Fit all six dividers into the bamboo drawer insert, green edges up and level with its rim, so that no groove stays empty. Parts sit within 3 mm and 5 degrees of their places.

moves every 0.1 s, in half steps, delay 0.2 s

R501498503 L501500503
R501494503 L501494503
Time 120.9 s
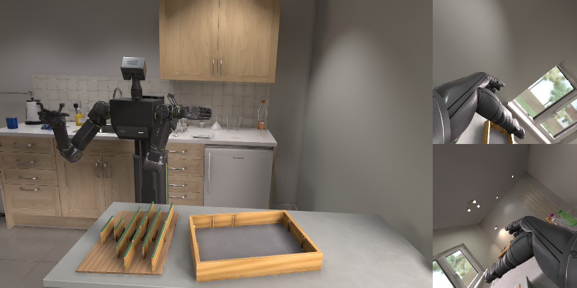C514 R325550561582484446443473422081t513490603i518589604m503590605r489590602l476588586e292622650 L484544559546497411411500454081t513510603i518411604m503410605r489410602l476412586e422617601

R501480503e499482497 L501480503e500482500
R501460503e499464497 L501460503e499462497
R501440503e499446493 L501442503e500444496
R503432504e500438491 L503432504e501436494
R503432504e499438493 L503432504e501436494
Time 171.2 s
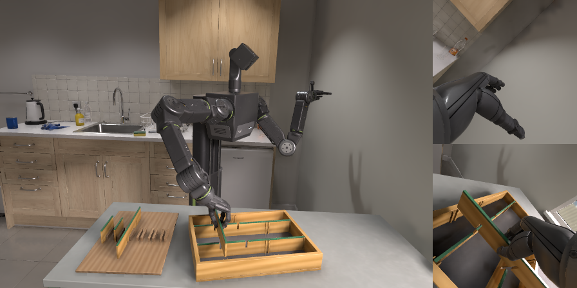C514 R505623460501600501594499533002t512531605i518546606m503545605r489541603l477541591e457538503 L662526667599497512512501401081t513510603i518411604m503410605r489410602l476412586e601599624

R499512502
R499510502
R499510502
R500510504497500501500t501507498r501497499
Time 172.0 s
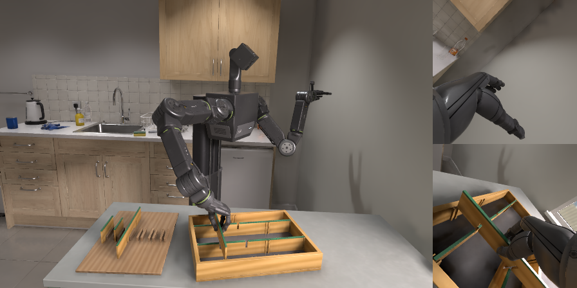C514 R505627459501600501594498533002t512531605i518546606m503545604r489541603l477541591e458540502 L662526667599497512512501401081t513510603i518411604m503410605r489410602l476412586e601599624

R498502503
hold
hold
hold
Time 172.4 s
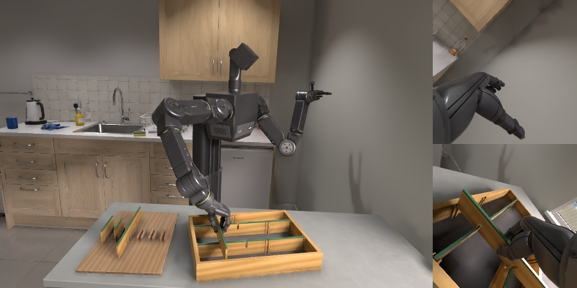C514 R505628460502600498594499533002t513531605i518546606m503545604r489541603l477541591e458539502 L662526667599497512512501401081t513510603i518411604m503410605r489410602l476412586e601599624

R500500504498500499500
R500502504
R500510504
R501518503497500501500
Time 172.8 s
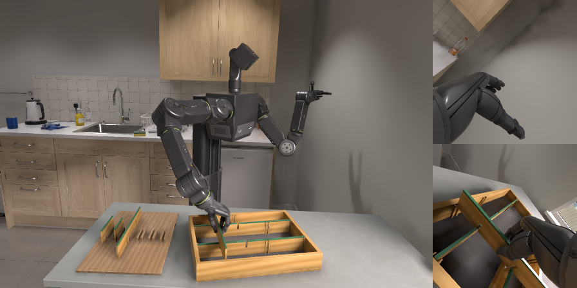C514 R505628460502600498594499533002t513531605i518546606m503545604r489541603l477541591e458539503 L662526667599497512512501401081t513510603i518411604m503410605r489410602l476412586e601599624

R499528502
R499534502
R498538503
R500536504
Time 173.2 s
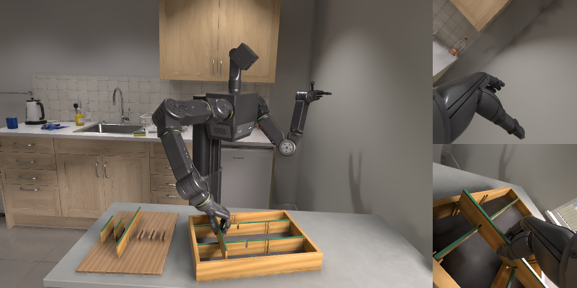C514 R505631460502600497594499533002t513531605i518546606m503545604r489541603l477541591e459541502 L662526667599497512512501401081t513510603i518411604m503410605r489410602l476412586e601599624

R501528503
R499520502t500506498i500496498
Rt500502500i500499500r500499500
Rt500499500i500501500m500501500r500501500l500501500
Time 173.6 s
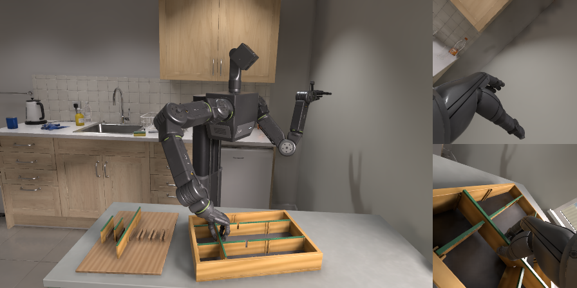C514 R505636460502600497594499533002t513531605i518546606m503545604r489541603l477541591e460544501 L662526667599497512512501401081t513510603i518411604m503410605r489410602l476412586e601599624

Rt500499500i500501500m500502500r500502500l500502500
Rt500498499i500502499m500503500r500503500l500503500
Rt500498500i500503500m500503500r500503500l500503500
Rt500495500i500507500m500506501r500507500l500506500
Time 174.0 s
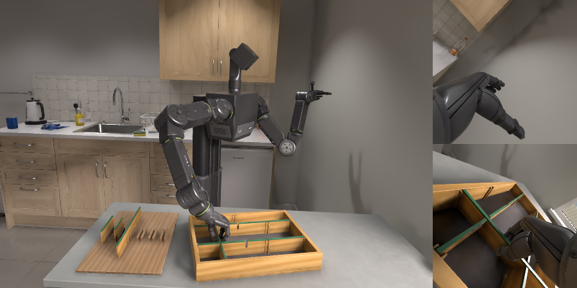C514 R505638460502600497594499533004t512529605i518547606m503545604r489542603l477542591e461545501 L662526667599497512512500401081t513510603i518411604m503410605r489410602l476412586e601599624

Ri500507500m500506501r500513500l499509500
Rr500510500l500510500
Ri500502499m500503500r500505499
Rl500504500
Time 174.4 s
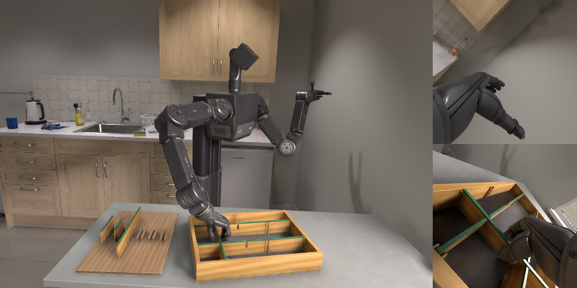C514 R505638460502600497594499533014t512525605i518553606m503551605r489550603l477548591e461545501 L662526667599497512512501401081t513510603i518411604m503410605r489410602l476412586e601599624

hold
hold
Ri500499500
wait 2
R501482503
R501464503
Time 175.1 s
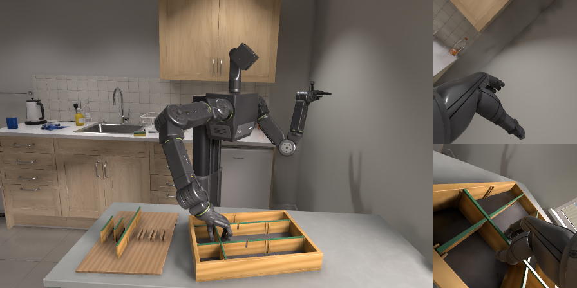C514 R505638460502600497594499533017t513524605i518554605m503554605r489555602l476556591e461545501 L662526667599497512512501401081t513510603i518411604m503410605r489410602l476412586e601599624

R499436502
R498416503
R498408503
R498414503
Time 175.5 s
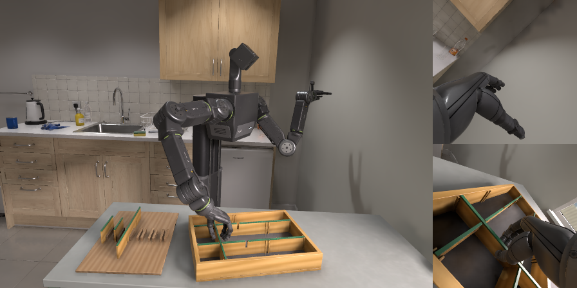C514 R505632459502600497594500533017t513524605i518554605m503554605r489555602l476556591e459542501 L662526667599497512512501401081t513510603i518411604m503410605r489410602l476412586e601599624

R500430504
R501450503
R501470503e492494507
hold
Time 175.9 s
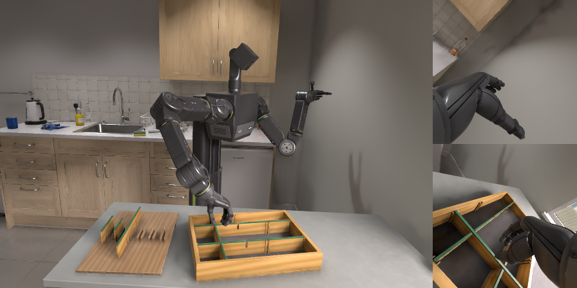C514 R505620460502600496594500533017t513524605i518554605m503554605r489555602l476556591e456534504 L662526667599497512512501401081t513510603i518411604m503410605r489410602l476412586e601599624

hold
hold
hold
hold
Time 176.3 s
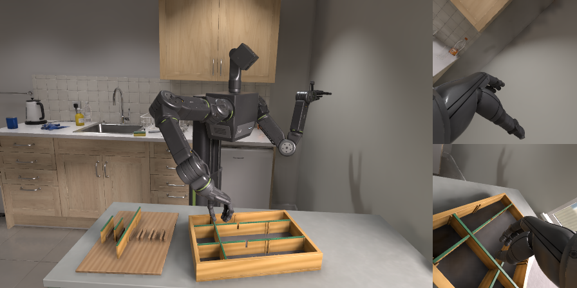C514 R505617460502600497594499533017t513524605i518554605m503554605r489555602l476556591e455533505 L662526667599497512512501401081t513510603i518411604m503410605r489410602l476412586e601599624

B500500497
B500500487
B500500472
B500500457
B500499444
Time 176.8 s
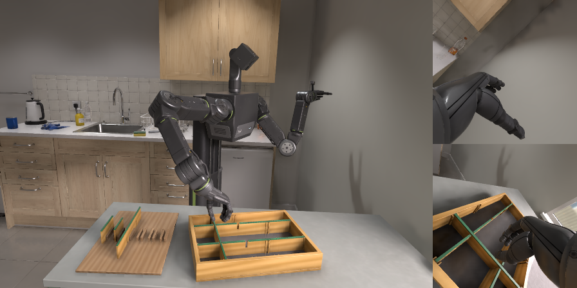C514 R503617460502600497595499532017t513524605i518554605m503554605r489555602l476556591e453533506 L662526665599497510510501401081t513510603i518411604m503410605r489410602l476412586e601599623

B501499434
B501499427
B500500424
B500500423
